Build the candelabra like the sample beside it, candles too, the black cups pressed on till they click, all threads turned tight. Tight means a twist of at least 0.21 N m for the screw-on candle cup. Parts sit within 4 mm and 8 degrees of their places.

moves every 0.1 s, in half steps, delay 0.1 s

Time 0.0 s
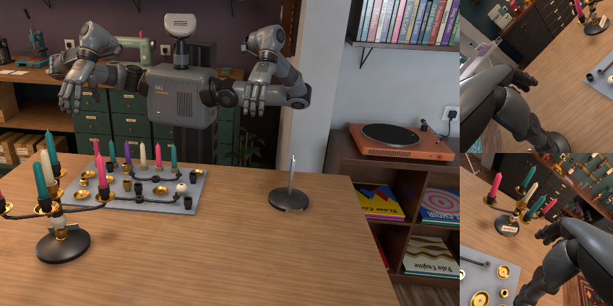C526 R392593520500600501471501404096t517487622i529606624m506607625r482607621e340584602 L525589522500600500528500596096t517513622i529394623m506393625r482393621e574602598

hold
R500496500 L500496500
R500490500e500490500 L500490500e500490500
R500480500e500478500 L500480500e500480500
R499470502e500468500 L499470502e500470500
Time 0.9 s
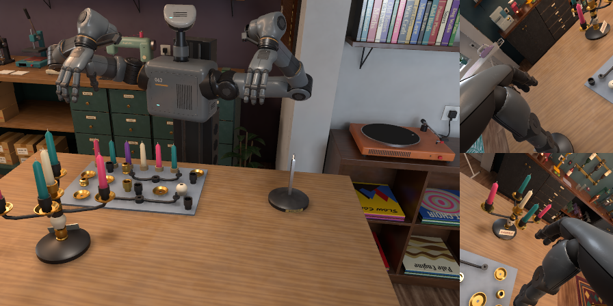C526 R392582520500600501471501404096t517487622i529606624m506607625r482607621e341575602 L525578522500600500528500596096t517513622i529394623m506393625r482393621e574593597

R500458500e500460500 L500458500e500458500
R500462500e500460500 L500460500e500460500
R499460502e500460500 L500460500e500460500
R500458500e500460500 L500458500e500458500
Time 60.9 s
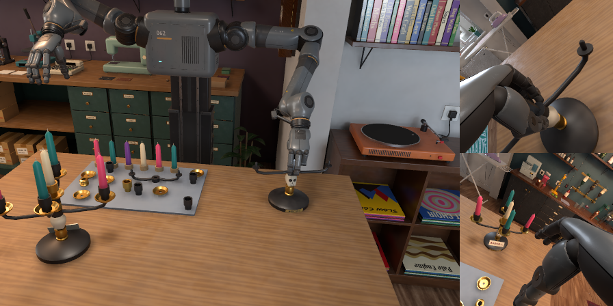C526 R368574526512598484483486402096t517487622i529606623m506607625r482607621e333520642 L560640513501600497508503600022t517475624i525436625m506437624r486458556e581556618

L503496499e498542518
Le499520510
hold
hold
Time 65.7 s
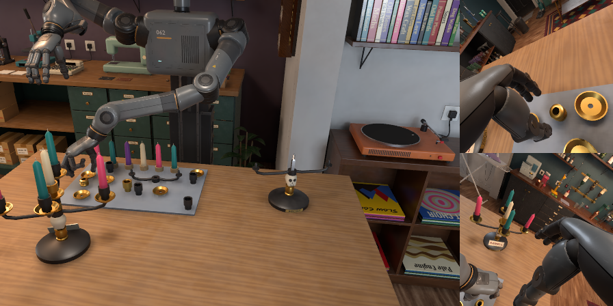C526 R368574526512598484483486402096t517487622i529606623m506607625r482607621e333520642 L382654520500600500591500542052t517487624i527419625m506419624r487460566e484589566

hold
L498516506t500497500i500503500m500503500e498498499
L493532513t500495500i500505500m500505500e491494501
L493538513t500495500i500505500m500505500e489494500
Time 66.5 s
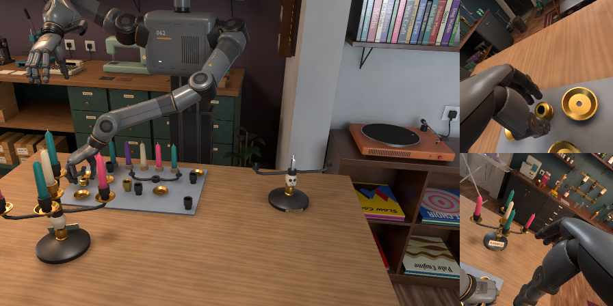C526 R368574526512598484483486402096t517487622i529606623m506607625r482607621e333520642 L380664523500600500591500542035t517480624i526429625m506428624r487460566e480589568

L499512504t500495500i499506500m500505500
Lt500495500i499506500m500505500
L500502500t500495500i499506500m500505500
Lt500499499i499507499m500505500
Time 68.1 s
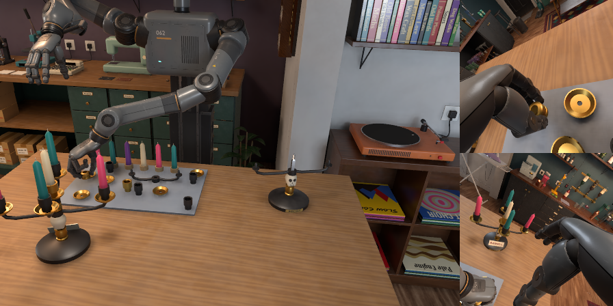C526 R368574526512598484483486402096t517487622i529606623m506607625r482607621e333520642 L384656523500600500591500542020t516473623i525438625m506435624r487460558e486589565

L595448489
L602454487r500499499e608484481
L605460490502502501500e606480489
L606462489e605476497
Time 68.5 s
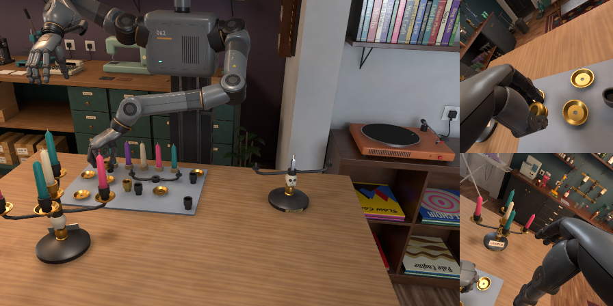C526 R368574526512598484483486402096t517487622i529606623m506607625r482607621e333520642 L404645521500600499591500541020t516473623i525438625m506435624r487458557e508587560

L606466489501502498500
L608470489501502498500
L608470489
L608472489502502501500
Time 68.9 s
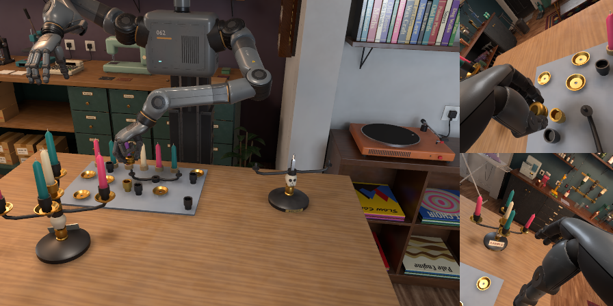C526 R368574526512598484483486402096t517487622i529606623m506607625r482607621e333520642 L430637518500600499592500540020t516473623i525438625m506435624r487458557e535581562

L608472489
L608472487501502498500e581450529
L610474488501504498500
L608474487
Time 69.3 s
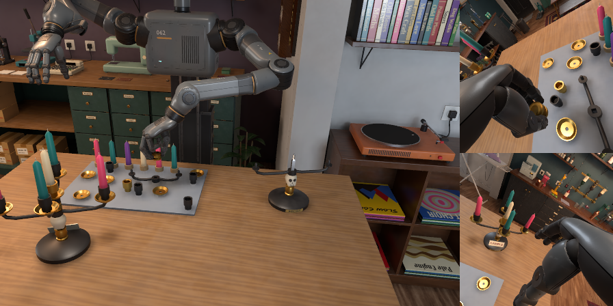C526 R368574526512598484483486402096t517487622i529606623m506607625r482607621e333520642 L453631516500600499592500538020t516473623i525438625m506435624r487458557e552571569

L610476488
L610476490
L608478489500502500500
L608478489
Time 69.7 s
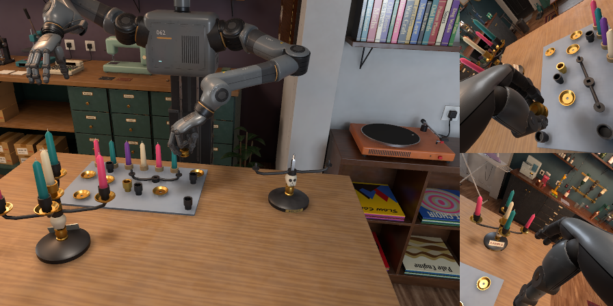C526 R368574526512598484483486402096t517487622i529606623m506607625r482607621e333520642 L474627514500600499593501538020t516473623i525438625m506435624r487458557e563564576

L608478489503502499500t503485496r500499500
L608478489503502499500
L608480487501502498500e528456542
L608480487500502500500e519458536
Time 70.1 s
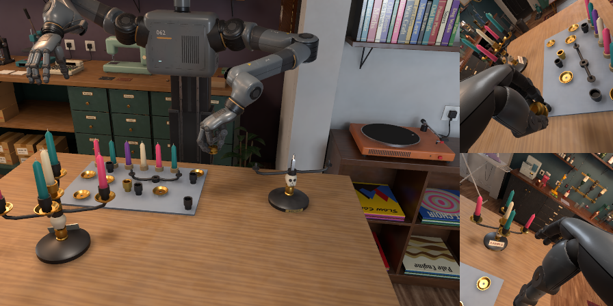C526 R368574526512598484483486402096t517487622i529606623m506607625r482607621e333520642 L500622512500600500593500536020t517473623i525438625m506436624r486457557e573552589

L608480489500502500500
L609484492
L610484490501502498500
L610484490
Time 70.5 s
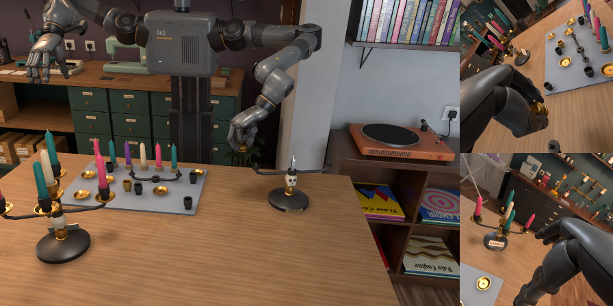C526 R368574526512598484483486402096t517487622i529606623m506607625r482607621e333520642 L521618510500600500593500536020t517473623i525438625m506436624r486457557e575547595

L607486491500502500500
L609488492
L608492494
L597498496
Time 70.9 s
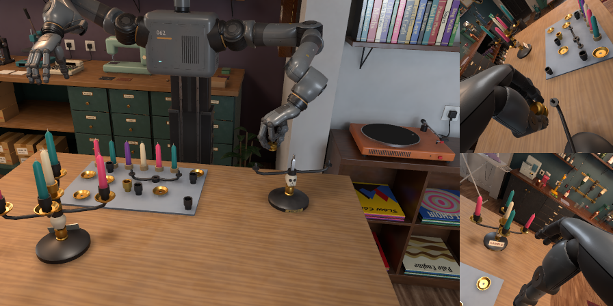C526 R368574526512598484483486402096t517487622i529606623m506607625r482607621e333520642 L544615509500600499594500534020t517473623i525438625m506436624r486457557e577545598

L582504501502502501500
L558512504
L536518506e499502497
L515514505
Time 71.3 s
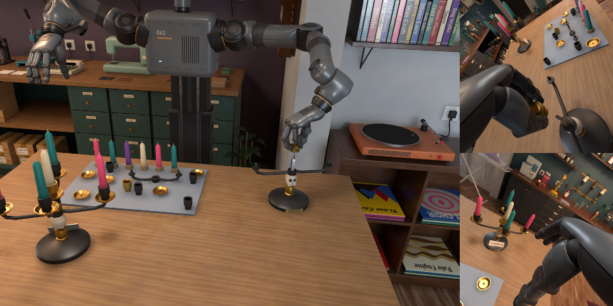C526 R368574526512598484483486402096t517487622i529606623m506607625r482607621e333520642 L560617509499600500594501533020t517473623i525438625m506436624r486457557e577546598

L504502501499500497500
hold
L499498502
L499500504
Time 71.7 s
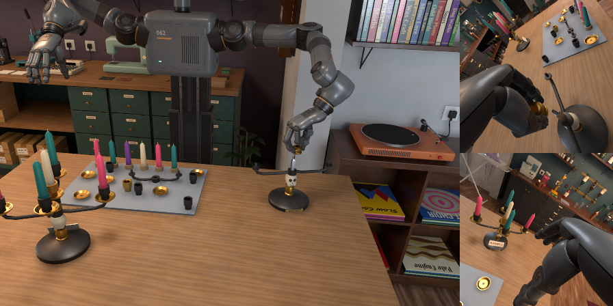C526 R368574526512598484483486402096t517487622i529606623m506607625r482607621e333520642 L561618510500600500594500533020t517473623i525438625m506436624r486457557e577546598

L497506516502500501500
L493512525
L495520521502500501500
L497526509
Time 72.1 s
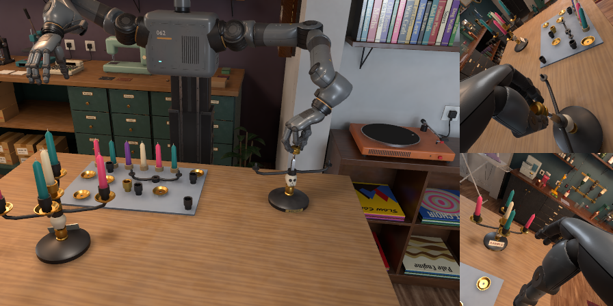C526 R368574526512598484483486402096t517487622i529606623m506607625r482607621e333520642 L561620513500600501594500533020t517473623i525438625m506436624r486457557e577545600

L499532502
L500536500
L500540500
L500540500
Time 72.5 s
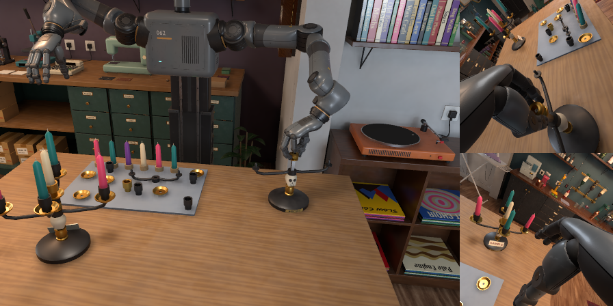C526 R368574526512598484483486402096t517487622i529606623m506607625r482607621e333520642 L560627514500600501594500533020t517473623i525438625m506436624r486457557e577547600

L500534500
L500526500
L500520500
L498514499
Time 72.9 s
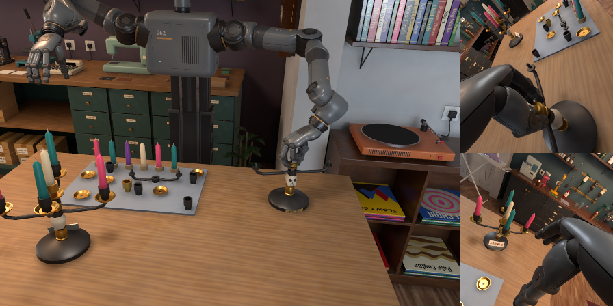C526 R368574526512598484483486402096t517487622i529606623m506607625r482607621e333520642 L561634514500600501594500533020t517473624i525438625m506436624r486457557e577552598

hold
hold
L500502500t501488497i500506498m500505498
Lt500496499i500502499m500502499
Lt500501500i500499500m500499500
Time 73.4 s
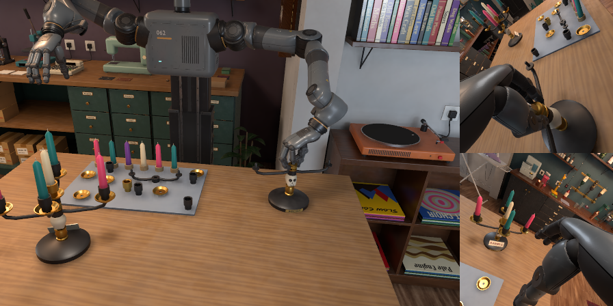C526 R368574526512598484483486402096t517487622i529606623m506607625r482607621e333520642 L560636514500600501594500533020t517474624i525438625m506436624r486457557e577553598

L500498500t500501500i500499500m500499500
L497482501t500502500i500498500m500498500
L492464506500502500500t500502500i500497500m500498500
L471454517500510500500t500505500i501493500m500494500r500501501
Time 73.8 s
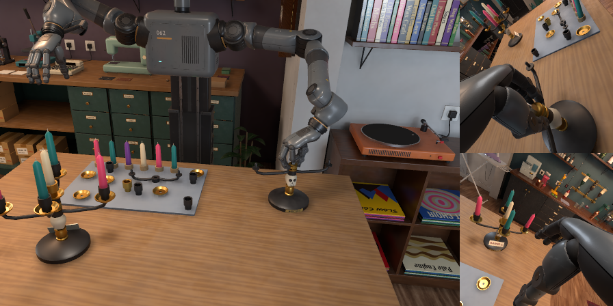C526 R368574526512598484483486402096t517487622i529606623m506607625r482607621e333520642 L560634514500600501594500533024t517476624i525436625m506434624r486457557e577552598

L448454528500520500500t500510500i501487500m500489500r500501505
L423464537500528500500t500510500i501486500m500488500r500503507
L409476540500532500500t500506500r500502507e500476506
L403486540500536500500e498486499
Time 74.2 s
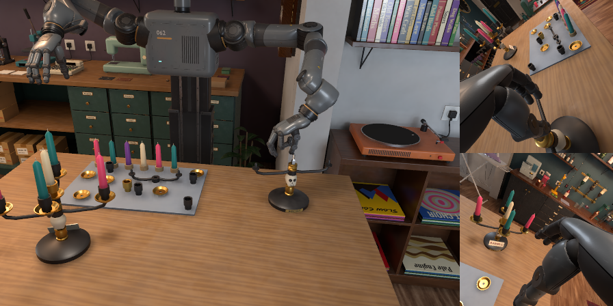C526 R368574526512598484483486402096t517487622i529606623m506607625r482607621e333520642 L547625520500600501598500518048t517486624i526422625m506422624r487460563e578544602

L404492536499536502500r500500503e496502486
L404498532499538502500
L406500531500538500500
L408502527500538500500
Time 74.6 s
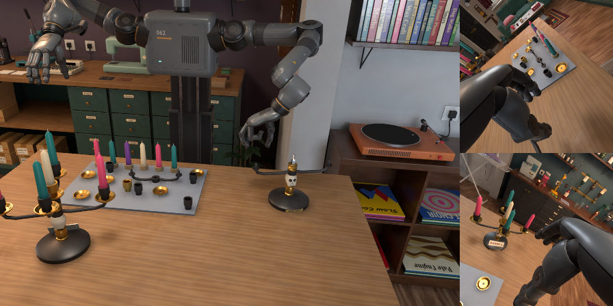C526 R368574526512598484483486402096t517487622i529606623m506607625r482607621e333520642 L526623527500600500599500490051t517487624i527420625m506420624r487460566e577546598

L409504523500536500500
L408506521500536500500
L410508519500536500500
L411510517499538502500e468538446
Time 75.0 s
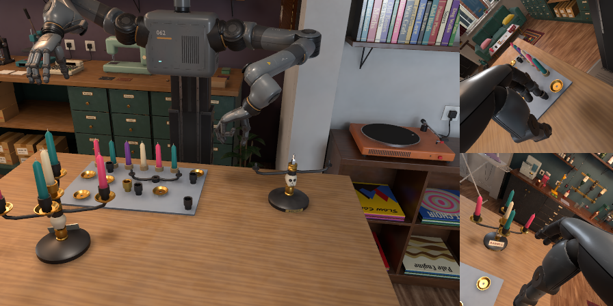C526 R368574526512598484483486402096t517487622i529606623m506607625r482607621e333520642 L509624532501600500594500466051t517487624i527420625m506420624r487460567e574553592

L412512516499538502500
L411512513500536500500
L411514511500536500500
L410516509500538500500
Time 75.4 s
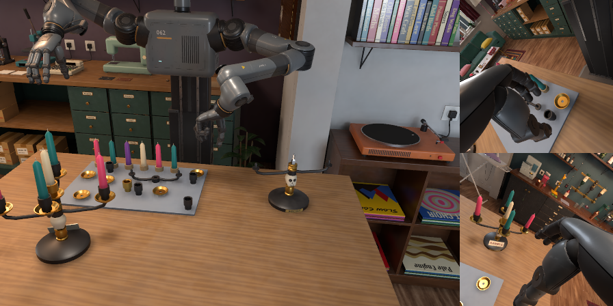C526 R368574526511598484483486402096t517487622i529606623m506607625r482607621e333520642 L489627535500600500581500441051t517487624i527420625m506420624r487460567e566562579

L408518508499538502500
L409522506499536502500e423530443
L407526505500536500500e413526446
L406528501498536499500e403526451
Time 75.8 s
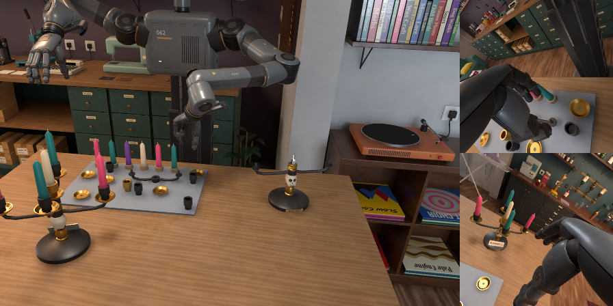C526 R368574526511598484483486402096t517487622i529606623m506607625r482607621e333520642 L469631536500600501561501421051t517487624i527420625m506420624r487460567e550570566

L405534498497536501500e393524456
L406544496499536502500
L413552495499536502500
L430558494499530502500
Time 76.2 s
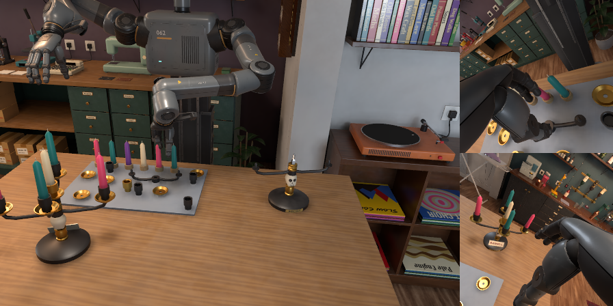C526 R368574526511598484483486402096t517487622i529606623m506607625r482607621e333520642 L449639536500600501538500407051t517487624i527420625m506420624r487460567e527576557

L447558494497524501500
L469552498497518501500
L485542499498512499500
L498524499
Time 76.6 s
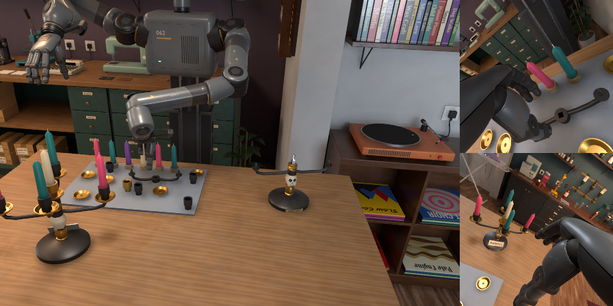C526 R368574526512598484483486402096t517487622i529606623m506607625r482607621e333520642 L437652534500600500518500402051t517487624i527420625m506420624r487460567e506581556

hold
L500500500499500502500
hold
hold
